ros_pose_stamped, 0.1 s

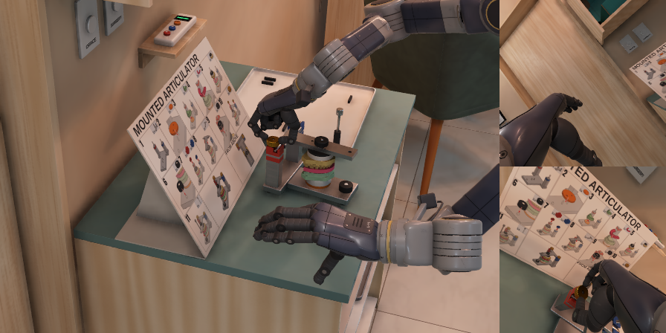R 541 -157 122, 0 1 -100, 92 -39 0, 12, tips 17 27 107, 17 65 108, 7 45 63, -10 42 56, -22 41 51. L 531 386 278, 65 -17 -74, -72 19 -67, 96, tips 15 12 123, 21 -106 124, 4 -106 125, -13 -107 122, -28 -104 102. Base. Camera 618 1324 1054, -2 -83 -56, -100 0 3
right_pose: {position: {x: 0.5407, y: -0.1574, z: 0.1223}, orientation: {x: -0.833, y: -0.553, z: -0.002, w: 0.002}}
right_gripper: {position: 0.0123}
right_thumb: {thumb_x: 0.0172, thumb_y: 0.0275, thumb_z: 0.1067}
right_index: {index_x: 0.0174, index_y: 0.0651, index_z: 0.1083}
right_middle: {middle_x: 0.0067, middle_y: 0.0445, middle_z: 0.0628}
right_ring: {ring_x: -0.0103, ring_y: 0.0421, ring_z: 0.0561}
right_little: {little_x: -0.0216, little_y: 0.0413, little_z: 0.0512}
left_pose: {position: {x: 0.5315, y: 0.3864, z: 0.2784}, orientation: {x: -0.570, y: 0.740, z: -0.285, w: 0.218}}
left_gripper: {position: 0.0960}
left_thumb: {thumb_x: 0.0150, thumb_y: 0.0120, thumb_z: 0.1231}
left_index: {index_x: 0.0211, index_y: -0.1057, index_z: 0.1242}
left_middle: {middle_x: 0.0040, middle_y: -0.1062, middle_z: 0.1253}
left_ring: {ring_x: -0.0125, ring_y: -0.1069, ring_z: 0.1215}
left_little: {little_x: -0.0281, little_y: -0.1044, little_z: 0.1022}
base: {forward: 0.0000, left: 0.0000, turn_left: 0.000}

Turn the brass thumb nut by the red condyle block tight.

right_pose: {position: {x: 0.5405, y: -0.1573, z: 0.1217}, orientation: {x: -0.939, y: -0.344, z: 0.004, w: 0.000}}
right_gripper: {position: 0.0000}
right_thumb: {thumb_x: 0.0179, thumb_y: 0.0343, thumb_z: 0.1040}
right_index: {index_x: 0.0187, index_y: 0.0564, index_z: 0.1044}
right_middle: {middle_x: 0.0067, middle_y: 0.0445, middle_z: 0.0627}
right_ring: {ring_x: -0.0105, ring_y: 0.0422, ring_z: 0.0557}
right_little: {little_x: -0.0209, little_y: 0.0404, little_z: 0.0520}
left_pose: {position: {x: 0.5318, y: 0.3866, z: 0.2783}, orientation: {x: -0.570, y: 0.740, z: -0.285, w: 0.217}}
base: {forward: 0.0001, left: 0.0001, turn_left: 0.000}
